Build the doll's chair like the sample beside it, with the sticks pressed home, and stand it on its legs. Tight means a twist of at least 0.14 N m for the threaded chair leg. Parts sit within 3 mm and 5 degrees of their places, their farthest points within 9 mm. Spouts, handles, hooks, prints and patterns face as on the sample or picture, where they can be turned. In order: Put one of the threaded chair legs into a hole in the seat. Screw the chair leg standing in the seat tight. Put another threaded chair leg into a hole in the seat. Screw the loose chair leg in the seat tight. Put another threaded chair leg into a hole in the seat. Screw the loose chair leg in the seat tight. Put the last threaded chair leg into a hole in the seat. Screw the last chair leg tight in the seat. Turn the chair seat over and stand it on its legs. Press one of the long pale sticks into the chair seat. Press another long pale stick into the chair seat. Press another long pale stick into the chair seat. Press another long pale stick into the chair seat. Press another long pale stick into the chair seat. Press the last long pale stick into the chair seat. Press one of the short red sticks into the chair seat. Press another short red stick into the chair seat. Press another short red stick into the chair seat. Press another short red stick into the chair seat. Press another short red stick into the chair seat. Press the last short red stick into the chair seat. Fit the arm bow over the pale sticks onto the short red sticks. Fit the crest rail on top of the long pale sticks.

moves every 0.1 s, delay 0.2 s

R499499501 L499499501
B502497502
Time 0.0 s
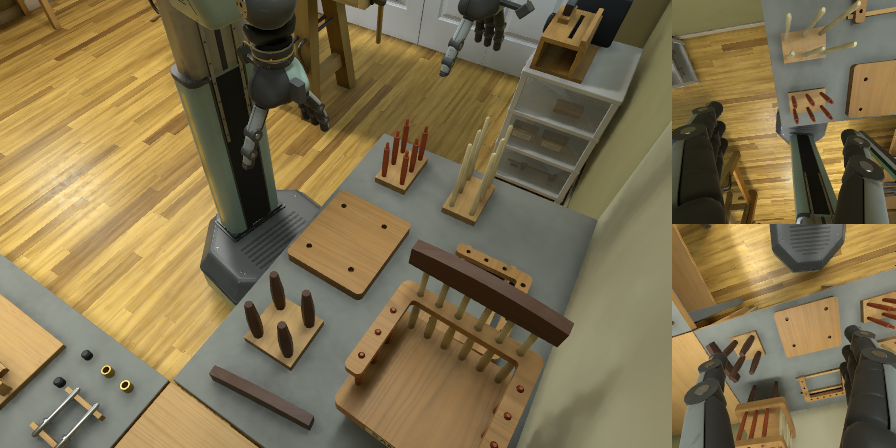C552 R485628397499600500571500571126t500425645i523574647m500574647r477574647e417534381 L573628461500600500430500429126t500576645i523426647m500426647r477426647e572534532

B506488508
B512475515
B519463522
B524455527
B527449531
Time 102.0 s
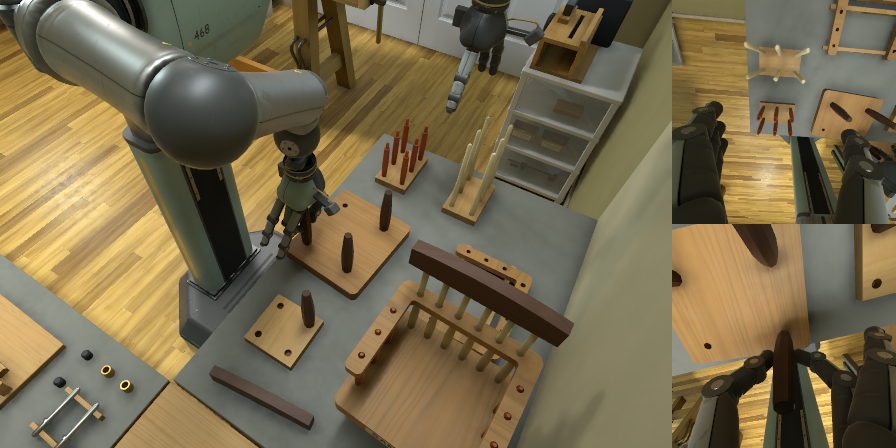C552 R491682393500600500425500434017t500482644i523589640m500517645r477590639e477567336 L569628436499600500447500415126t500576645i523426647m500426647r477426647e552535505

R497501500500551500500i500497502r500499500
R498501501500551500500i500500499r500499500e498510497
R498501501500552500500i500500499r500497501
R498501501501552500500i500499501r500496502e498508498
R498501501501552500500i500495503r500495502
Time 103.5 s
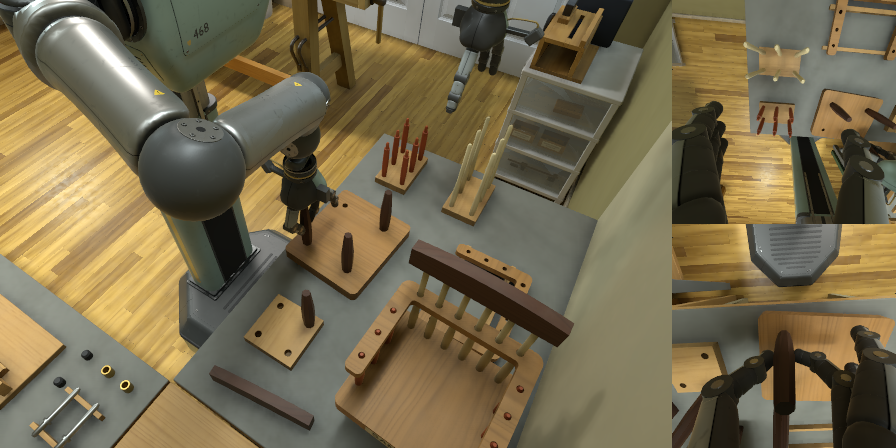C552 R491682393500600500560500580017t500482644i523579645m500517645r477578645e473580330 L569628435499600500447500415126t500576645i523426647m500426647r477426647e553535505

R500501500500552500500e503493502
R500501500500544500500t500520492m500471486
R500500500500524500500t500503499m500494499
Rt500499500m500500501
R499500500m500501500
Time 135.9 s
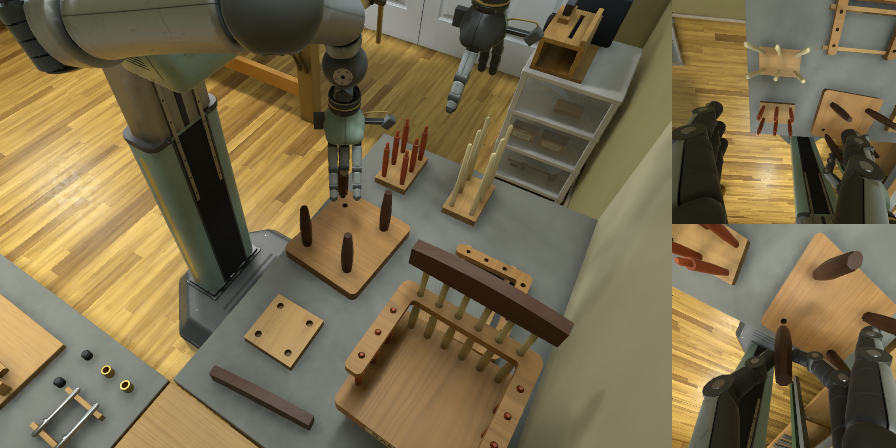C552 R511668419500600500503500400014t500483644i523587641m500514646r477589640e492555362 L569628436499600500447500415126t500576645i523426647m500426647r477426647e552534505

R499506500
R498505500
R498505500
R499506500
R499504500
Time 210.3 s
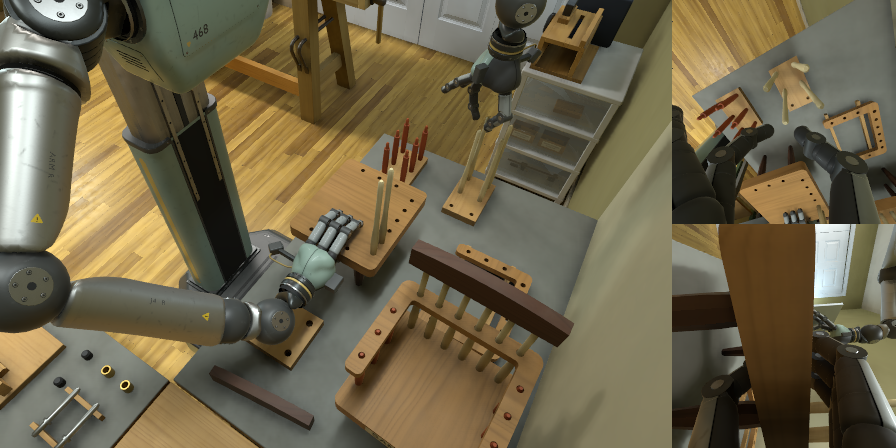C552 R513673384553499585499400499020t500481645i523518646m500518646r477518646e417615317 L581648434499600500545500411022t500521645i523398629m500481646r477398629e559548499

L500517500
L499523500500500499500
L499526500e506519495
L500524500t500499500m500501500e506522497
L500519501t500496500m500505500e504516498
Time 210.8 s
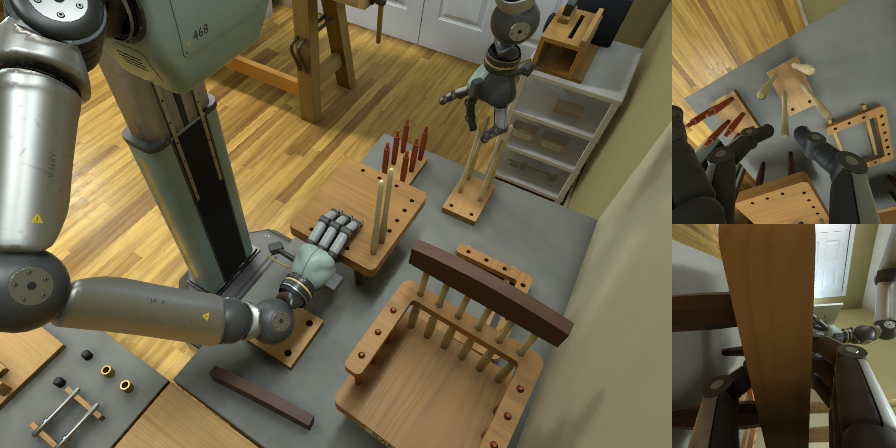C552 R513673384553499585499400499020t500481645i523518646m500518646r477518646e417615317 L581656434500600500545500411022t500521645i523398629m500481646r477398629e560552498

L500512501e502509497
L499505501t500496500m500505500e501504497
Lt500496500m500505500e501503498
Lt500496500m500505500
Lt500496500m500505500
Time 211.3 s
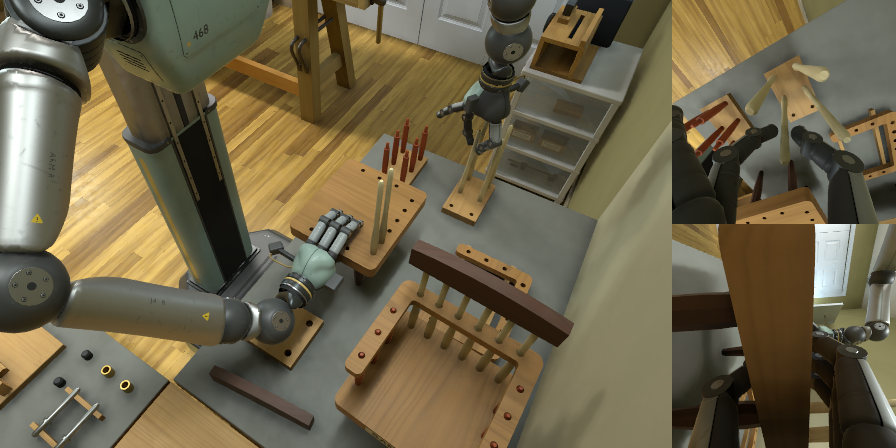C552 R513673384553499585499400499020t500481645i523518646m500518646r477518646e417615317 L581664434500600500545500411014t500517645i523398629m500486647r477398629e562559497

Lt500496500m500505500
L500499501t500498499m500504498
L500496501t500493497i500504503m500512494r500504503
L500492501t500488494i500506505m500520489r500506505
L499483500t500486494i500506505m500521489r500506505
L499474500i500506505r500506505
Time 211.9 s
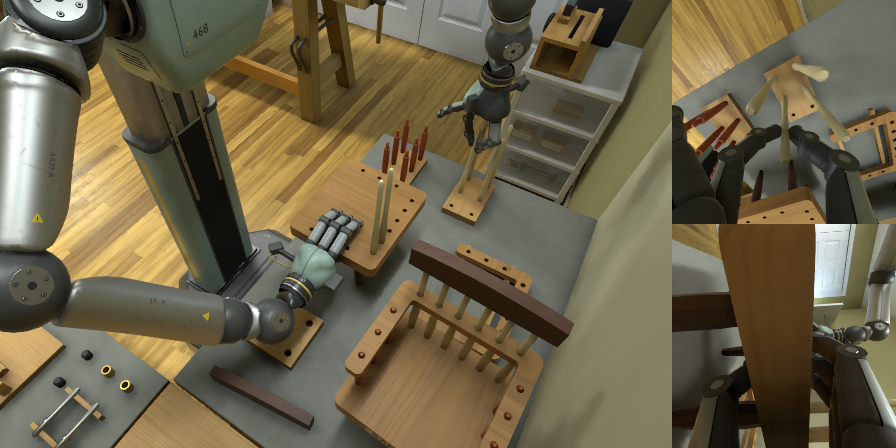C552 R513673384553498585499400499020t500481645i523518646m500518646r477518646e417615317 L581664434500600500545500411006t500514645i523398629m500490647r477398629e562559498

L499464500i500506505r500506505
L499458501i500507504r500507504
L499453501i500507504r500507504
L498454500i500507504r500507504e491475499
L494457495500498500500i500507504r500507504e488470493
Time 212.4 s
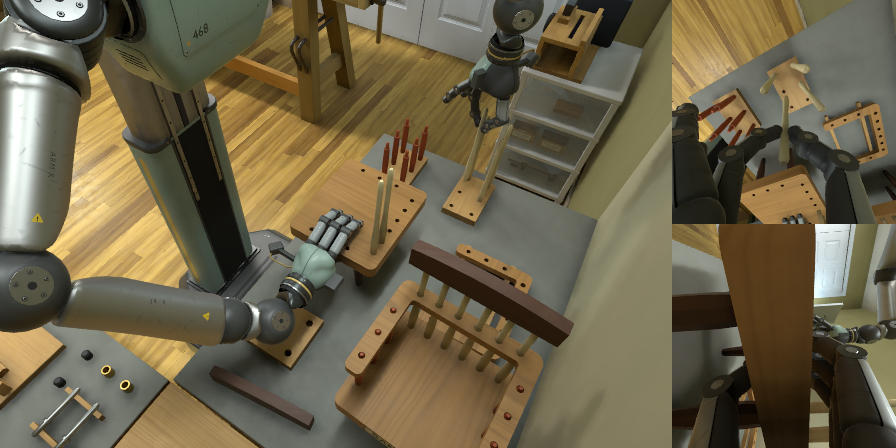C552 R513673384553498585499400499020t500481645i523518646m500518646r477518646e417615317 L581650434500600500545500411003t500512644i523407637m500491646r477407637e560551500

L488463489501496500500e488473488
L478475479501494501500i500506503r500506503e489478479
L468486469501491501500i500506503r500506503e490482471
L459494461501489500500e492489465
L455498458500488501500e494497462
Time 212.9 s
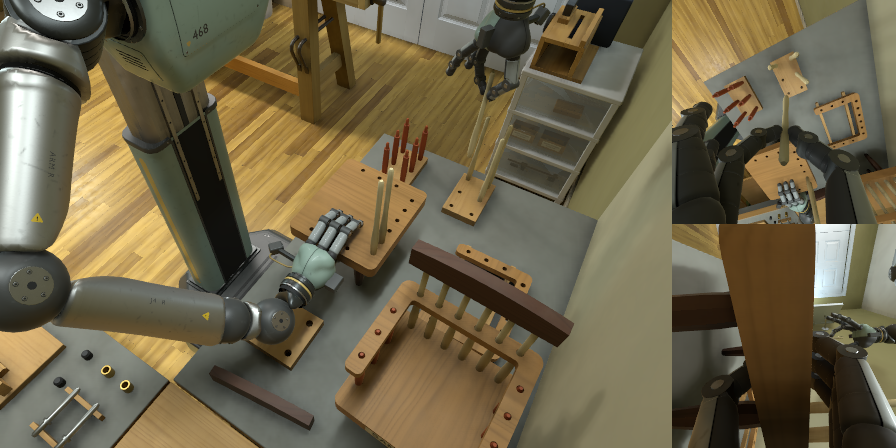C552 R513673384553499585499400499020t500481645i523518646m500518646r477518646e417615317 L576627429500600500550500413003t500512644i523418643m500491646r477418643e554537497

L453499457500487501500e490494459
L454499457500487501500e486493456
L454499457500487501500e485498455
L454499457500487501500e485503456
L457499460500488501500
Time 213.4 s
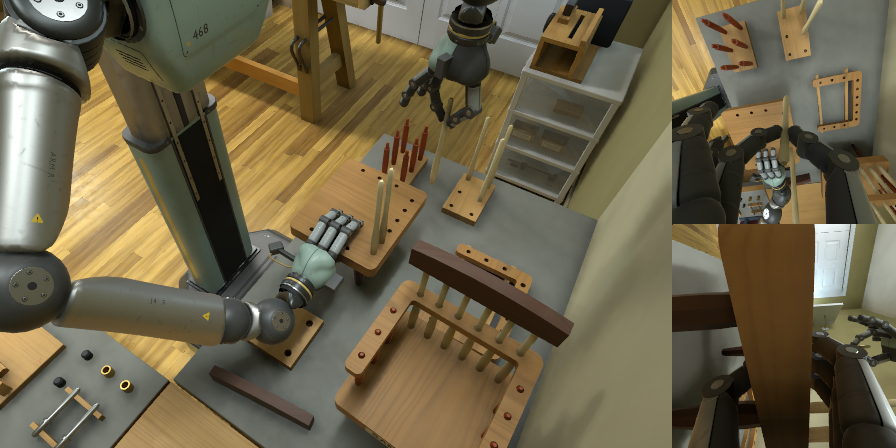C552 R513673384553498585499400499020t500481645i523518646m500518646r477518646e417615317 L552625406499600502568502427003t500512644i523422645m500491646r477422645e549532476

L461499465500489501500
L471499474500492501500e483500471
L482499484500495500500e484495481
L492499493e491496492
Le497499498
